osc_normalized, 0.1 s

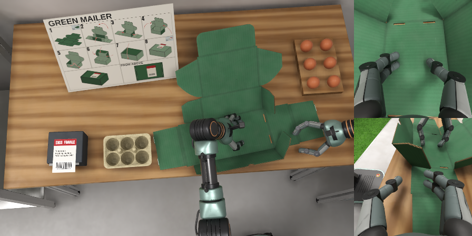R 535 -201 54, 5 82 -57, 99 4 16, 44, tips 0 -31 145, 12 30 146, -12 30 147. L 615 -7 23, 5 -61 -79, -99 5 -9, 56, tips 0 37 146, 12 -36 147, -12 -36 147. Base. Camera 330 277 1322, 28 -6 -96, -20 -98 0

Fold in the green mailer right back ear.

[0.005, 0.033, -0.035, -0.006, -0.009, 0.017, 0.29, 0.000, 0.000, 0.000, 0.000, 0.000, 0.000, 0.000, 0.000, 0.000, 0.000, 0.000, 0.000, 0.000, 0.000, 0.000, 0.06, 0.000, 0.000, 0.000, 0.000, 0.000, 0.000, 0.000, 0.000, 0.000, 0.000, 0.000, 0.000]
